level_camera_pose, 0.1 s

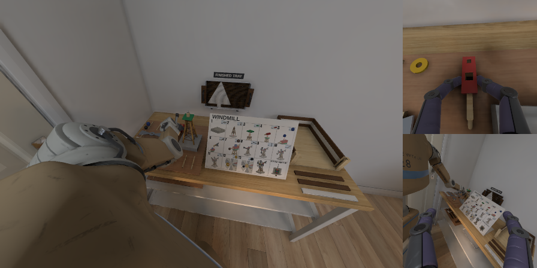R 443 268 -34, -63 7 77, 73 -30 62, 126, tips 0 -74 146, 0 74 147. L -151 605 750, 12 70 71, 98 1 -18, 22, tips 0 18 145, 0 -20 146. Base. Head 48 41. Camera 635, 0 66 75, 100 0 0
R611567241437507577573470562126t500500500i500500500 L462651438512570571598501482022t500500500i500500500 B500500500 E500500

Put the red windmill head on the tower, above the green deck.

R611567241437507577573471562126 L462647437512570571598501482007t500479491i500531485
